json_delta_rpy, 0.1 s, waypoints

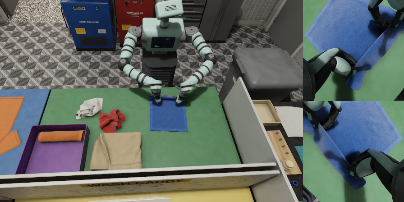R 549 -60 830, -64 3 -77, 77 12 -63, 4, tips 14 32 103, 18 48 104, 4 50 104. L 559 89 829, -64 3 -77, -75 19 63, 3, tips 13 -32 104, 17 -49 105, 3 -48 105. Base. Camera 1370 -212 1953, -58 7 -81, 6 100 5

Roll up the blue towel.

{"right": {"position": {"x": 0.8, "y": 0.1, "z": -0.1}, "rotation": {"roll": -0.4, "pitch": -2.6, "yaw": 0.0}, "grip": 0.00, "thumb": {"thumb_x": -0.1, "thumb_y": 5.7, "thumb_z": -2.1}, "index": {"index_x": -0.3, "index_y": -3.2, "index_z": -1.2}, "middle": {"middle_x": -0.9, "middle_y": -0.9, "middle_z": 0.1}}, "left": {"position": {"x": 1.0, "y": 0.3, "z": 0.1}, "rotation": {"roll": -0.2, "pitch": -2.8, "yaw": 0.0}, "grip": 0.00, "thumb": {"thumb_x": 0.1, "thumb_y": -4.2, "thumb_z": -1.1}, "index": {"index_x": 0.4, "index_y": 3.1, "index_z": -1.2}, "middle": {"middle_x": 0.1, "middle_y": 0.4, "middle_z": -1.0}}}
